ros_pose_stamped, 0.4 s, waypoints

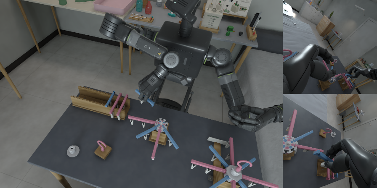R 446 -56 219, -12 -22 -97, 93 -38 -2, 7, tips 15 35 124, 24 57 125, 7 57 125, -10 42 56, -22 42 51. L 465 304 331, -9 -98 -19, -100 10 -1, 23, tips 15 -28 124, 23 -66 125, 6 -66 125, -10 -40 66, -21 -39 59. Base. Camera 1001 114 861, -64 -23 -73, -39 92 6
right_pose: {position: {x: 0.4462, y: -0.0563, z: 0.2186}, orientation: {x: 0.822, y: 0.555, z: -0.111, w: 0.060}}
right_gripper: {position: 0.0067}
right_thumb: {thumb_x: 0.0151, thumb_y: 0.0353, thumb_z: 0.1243}
right_index: {index_x: 0.0244, index_y: 0.0567, index_z: 0.1255}
right_middle: {middle_x: 0.0069, middle_y: 0.0574, middle_z: 0.1248}
right_ring: {ring_x: -0.0105, ring_y: 0.0423, ring_z: 0.0560}
right_little: {little_x: -0.0220, little_y: 0.0417, little_z: 0.0509}
left_pose: {position: {x: 0.4648, y: 0.3044, z: 0.3306}, orientation: {x: 0.515, y: -0.572, z: 0.432, w: 0.469}}
left_gripper: {position: 0.0231}
left_thumb: {thumb_x: 0.0149, thumb_y: -0.0280, thumb_z: 0.1244}
left_index: {index_x: 0.0235, index_y: -0.0662, index_z: 0.1255}
left_middle: {middle_x: 0.0063, middle_y: -0.0659, middle_z: 0.1253}
left_ring: {ring_x: -0.0102, ring_y: -0.0402, ring_z: 0.0661}
left_little: {little_x: -0.0210, little_y: -0.0390, little_z: 0.0593}
base: {forward: 0.0000, left: 0.0000, turn_left: 0.000}

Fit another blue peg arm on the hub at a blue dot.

right_pose: {position: {x: 0.4466, y: -0.0007, z: 0.1839}, orientation: {x: 0.892, y: 0.433, z: -0.120, w: 0.047}}
right_gripper: {position: 0.0000}
right_thumb: {thumb_x: 0.0171, thumb_y: 0.0557, thumb_z: 0.1165}
right_index: {index_x: 0.0220, index_y: 0.0465, index_z: 0.1217}
right_middle: {middle_x: 0.0059, middle_y: 0.0488, middle_z: 0.1205}
right_ring: {ring_x: -0.0107, ring_y: 0.0425, ring_z: 0.0557}
right_little: {little_x: -0.0216, little_y: 0.0417, little_z: 0.0508}
left_pose: {position: {x: 0.4647, y: 0.3040, z: 0.3306}, orientation: {x: 0.516, y: -0.573, z: 0.432, w: 0.469}}
left_gripper: {position: 0.0232}
left_thumb: {thumb_x: 0.0150, thumb_y: -0.0278, thumb_z: 0.1245}
left_index: {index_x: 0.0235, index_y: -0.0661, index_z: 0.1251}
left_middle: {middle_x: 0.0062, middle_y: -0.0656, middle_z: 0.1254}
left_ring: {ring_x: -0.0104, ring_y: -0.0403, ring_z: 0.0660}
left_little: {little_x: -0.0207, little_y: -0.0390, little_z: 0.0591}
base: {forward: 0.0001, left: -0.0001, turn_left: 0.000}
